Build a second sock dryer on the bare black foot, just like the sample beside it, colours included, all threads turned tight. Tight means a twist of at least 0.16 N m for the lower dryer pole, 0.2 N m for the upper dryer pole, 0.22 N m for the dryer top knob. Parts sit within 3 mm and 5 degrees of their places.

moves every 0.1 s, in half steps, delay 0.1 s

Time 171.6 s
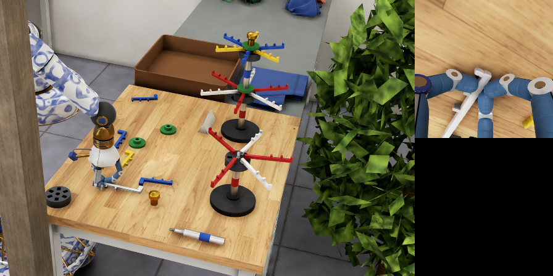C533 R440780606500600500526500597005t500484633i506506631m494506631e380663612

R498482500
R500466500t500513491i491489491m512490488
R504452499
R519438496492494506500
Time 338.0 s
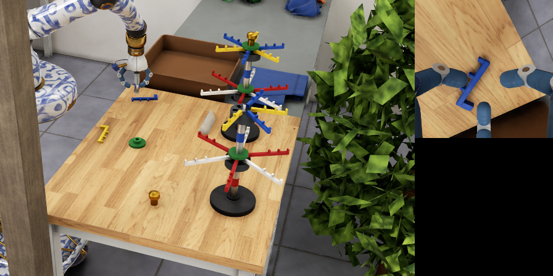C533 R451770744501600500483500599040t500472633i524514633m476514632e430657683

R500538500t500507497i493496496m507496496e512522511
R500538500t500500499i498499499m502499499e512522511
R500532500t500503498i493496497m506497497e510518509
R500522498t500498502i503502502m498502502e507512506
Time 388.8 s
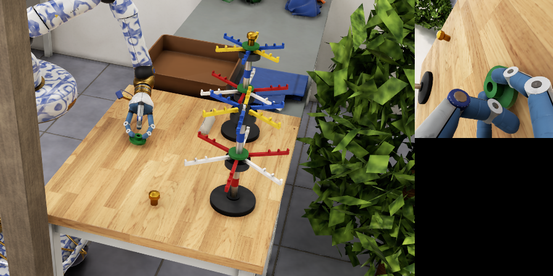C533 R461769667501547412490588547031t500529602i517509647m480512648e427666723

R508464500504458579500
R510474502504450589500
R507486504505446594500
R507494504506444598500
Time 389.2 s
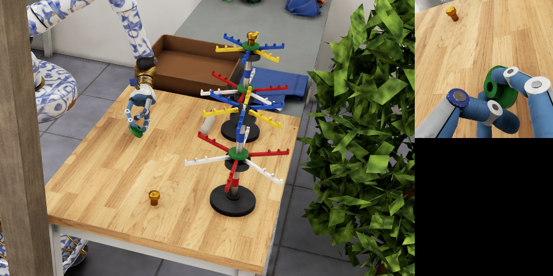C533 R462762668502551414430562535031t500529602i517509647m480512648e426658715

R505500503506442598500
R503506505507442596500
R499510506505440594500
R497512505505438594500
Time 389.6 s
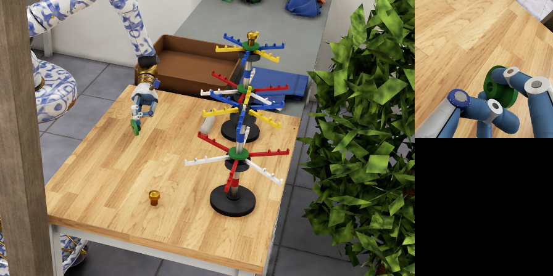C533 R463763669501555416400496496031t500529602i517509647m480512648e427656707

R494516507507438594500
R492520506507438592500
R491526504506436590500
R491530502505438585500
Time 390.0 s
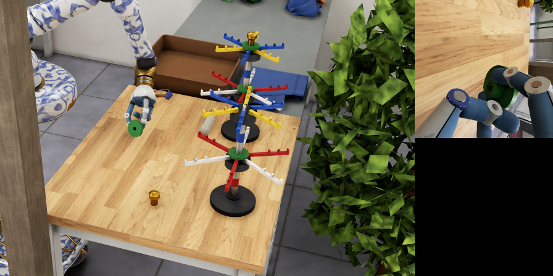C533 R462767670501559419438437453031t500529602i517509647m480512648e429657702

R491534502505444577500
R493536503505460557500
R496536501504474534500
R498530500503488515500
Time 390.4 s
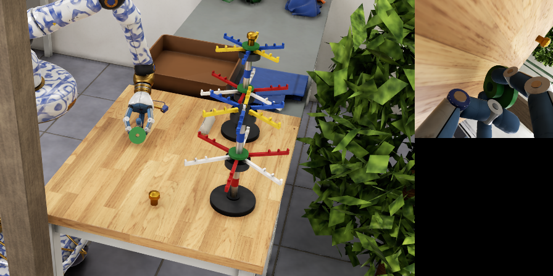C533 R460775671501561421495421439031t500529602i517509647m480512648e432662698

R498522500501496504500
R500510500
R500502500500500500500
hold
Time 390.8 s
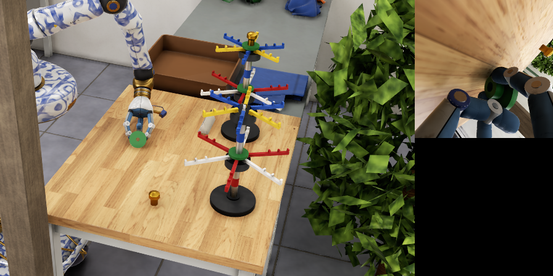C533 R460779671501562421501421438031t500529602i517510647m480512648e434665698

hold
Ri506504499m492504500
Ri506503499m493504499
Ri506503499
Ri508504500m495503499
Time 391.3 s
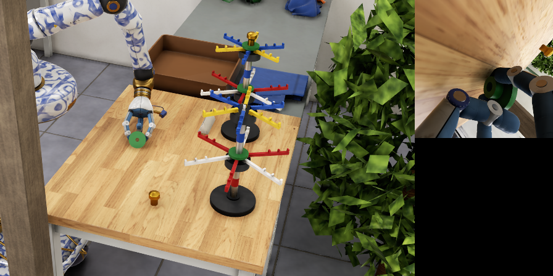C533 R460779671501562421501421438038t500529602i521512646m475515648e434666698

Ri505503501m499500500
Ri503502501
hold
Rm501499500
